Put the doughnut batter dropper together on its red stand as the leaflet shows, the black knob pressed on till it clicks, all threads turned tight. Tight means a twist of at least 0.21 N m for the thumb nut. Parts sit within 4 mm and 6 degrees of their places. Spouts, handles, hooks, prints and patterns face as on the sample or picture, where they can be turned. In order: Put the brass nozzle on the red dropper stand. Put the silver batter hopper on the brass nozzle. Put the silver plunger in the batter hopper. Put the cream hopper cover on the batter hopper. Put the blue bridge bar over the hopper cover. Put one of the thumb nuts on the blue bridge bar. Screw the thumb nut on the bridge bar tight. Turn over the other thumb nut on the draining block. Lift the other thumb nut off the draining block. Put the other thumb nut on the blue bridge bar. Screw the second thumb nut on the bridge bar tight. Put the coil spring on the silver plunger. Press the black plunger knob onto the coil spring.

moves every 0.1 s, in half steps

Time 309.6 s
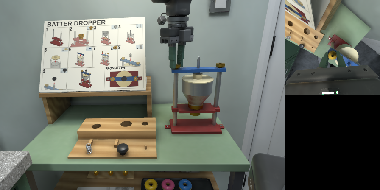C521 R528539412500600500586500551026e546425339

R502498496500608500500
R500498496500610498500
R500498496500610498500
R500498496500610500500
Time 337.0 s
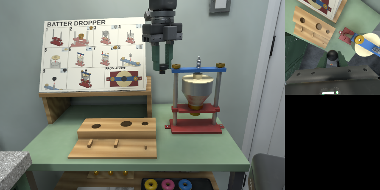C521 R516533392499600500586501551034e545420325

R560422536500510498500
R564426538500512498500
R567432541500512500500
R573444543500514500500
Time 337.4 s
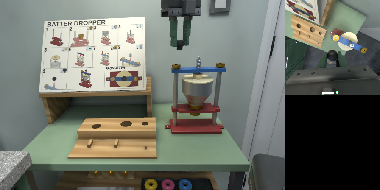C521 R530517401499600500590501543034e553417322

R579460548500516500500
R577488545500514498500
R568512539502512498500
R541526523502508498500
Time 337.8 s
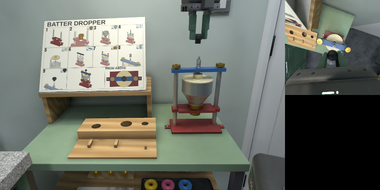C521 R546516411500600500594500534034e558418327

R515528509500506500500
R502518500
hold
hold
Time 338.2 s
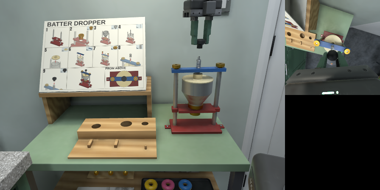C521 R547520411500600500595500532034e557419329

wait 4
R498500496
hold
hold
hold
R500512498
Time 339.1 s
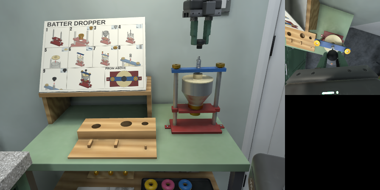C521 R547520411500600500595500532034e557419329

R502524498502500500500
R502528498
R500524496
R500518496
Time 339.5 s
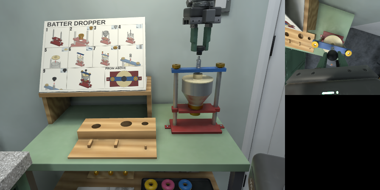C521 R547526411500600500595500532034e557420331

R500514498
R500512498
R500512498
hold
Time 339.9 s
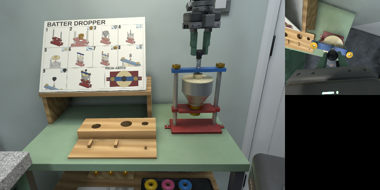C521 R547529411500600500595500532034e556421333

hold
hold
R500508498
R500512498
R500518498
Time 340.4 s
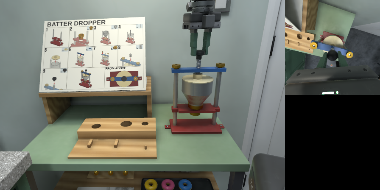C521 R547529411500600501595500532034e556421333

R500522498
R500528498
R500532498
R500532498
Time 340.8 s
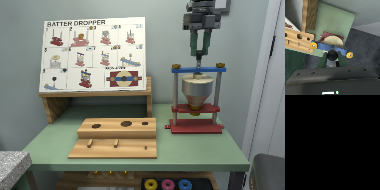C521 R547529411499600501595500532034e556421333

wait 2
R500524498
R500516498
R500508498
R500502498498500498516
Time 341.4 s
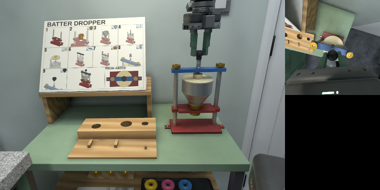C521 R547529411499600501595500532034e556421333

R500500498
R500500496
hold
hold
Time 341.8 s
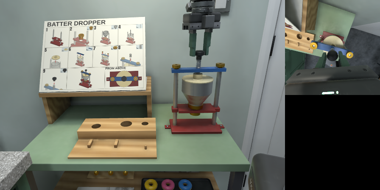C521 R547529411500600501595500532049e556421333

R500498498500500500500
R500498498
hold
hold
R500484498
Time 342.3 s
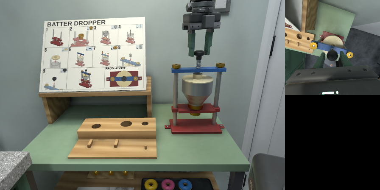C521 R547529411500600500595500532050e556421333

R500464494502500500540
R505444480512500505540
R513434463522500507540
R522448435524500508540
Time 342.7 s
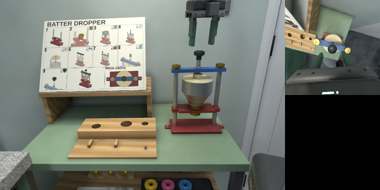C521 R548518407497600509595500532073e560416321

R530472414522500507537
R533488406522500507500
R535492406520500507500
R532494410520500507500
